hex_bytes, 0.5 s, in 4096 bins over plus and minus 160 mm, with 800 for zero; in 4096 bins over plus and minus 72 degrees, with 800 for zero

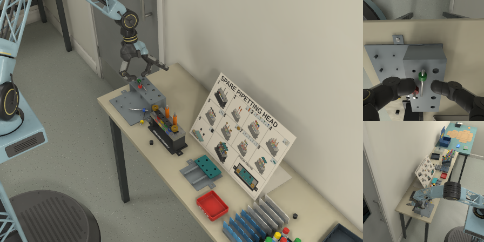R -183 1415 1612, 15 96 -23, 86 -1 52, 23, tips 0 -25 158, 30 124 157, 0 22 160, -30 124 157. Base. Camera 1509, 0 72 69, 100 0 0

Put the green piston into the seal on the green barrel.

82D7EE8F7800800800D92800800800800800800800800800800800800800800800
